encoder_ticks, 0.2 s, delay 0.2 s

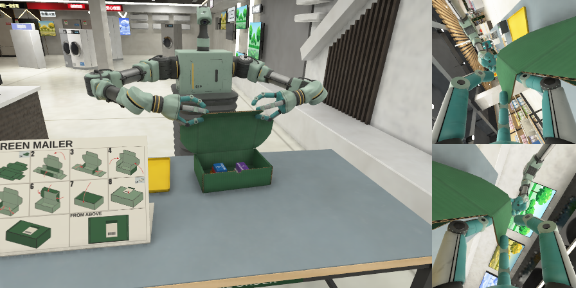R joints 84 52 -88 89 -37 66 90, 523 -112 271, -5 97 -24, 18 25 95, 42, tips 0 -29 147, 25 14 147, -26 15 146. L joints 68 47 -60 88 -59 75 101, 525 106 270, -6 -97 -24, -18 25 -95, 42, tips 0 29 146, 24 -14 146, -25 -15 147. Torso joints 325. Base. Camera 1471 -312 553, -89 24 -39, 25 97 2
3003,2634,1052,3056,1628,2796,3067,42,0,-29,147,25,14,147,-26,15,146,2818,2586,1362,3048,1374,2898,3198,42,0,29,146,24,-14,146,-25,-15,147,325,0,0,2048

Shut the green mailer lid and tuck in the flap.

2978,2600,1029,2984,1636,2845,3088,41,0,-28,146,25,14,147,-27,12,146,2807,2557,1331,2972,1380,2944,3208,41,0,28,147,25,-15,146,-27,-9,146,324,0,0,2048
